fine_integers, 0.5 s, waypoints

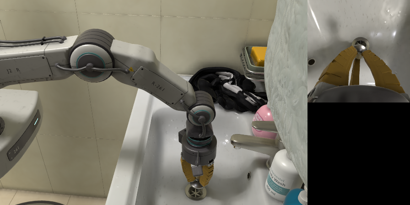R 640 54 750, 7 1 -100, -98 -21 -7, 17. Camera 580 -513 1410, -9 81 -58, 99 11 0
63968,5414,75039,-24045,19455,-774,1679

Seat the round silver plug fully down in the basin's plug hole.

63545,5290,70252,-24048,19456,-778,438
